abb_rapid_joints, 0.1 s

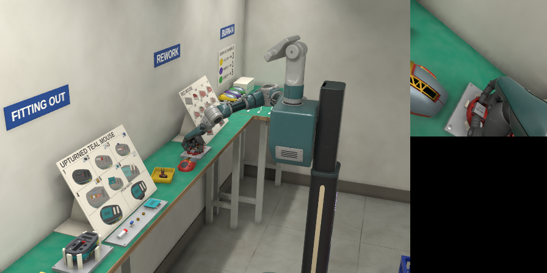R joints 79 63 -93 113 49 -61 62, 542 -213 799, -4 0 -100, 100 0 -4, 14, tips 18 26 107, 18 66 108, 7 45 63, -10 43 55, -22 42 51. Torso joints 590. Base. Camera -220 1731 1656, 32 -88 -35, -94 -34 1
MoveAbsJ [79.4,62.6,-93.3,112.8,49.5,-60.8,62.0], vmax, fine, tool0;
g_MoveTo 14.3;
Set_thumb [17.6,25.8,106.5];
Set_index [17.7,65.5,107.9];
Set_middle [6.7,44.7,62.6];
Set_ring [-10.0,43.3,55.5];
Set_little [-21.8,41.8,51.1];
Set_torso [589.7];
Set_base [0.0,0.0,0.0];

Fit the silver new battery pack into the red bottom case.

MoveAbsJ [79.5,64.3,-92.8,114.4,48.2,-60.2,62.4], vmax, fine, tool0;
g_MoveTo 16.0;
Set_thumb [17.0,25.5,106.6];
Set_index [17.3,67.4,108.7];
Set_middle [6.6,44.7,62.5];
Set_ring [-10.1,43.6,55.3];
Set_little [-21.3,41.5,51.4];
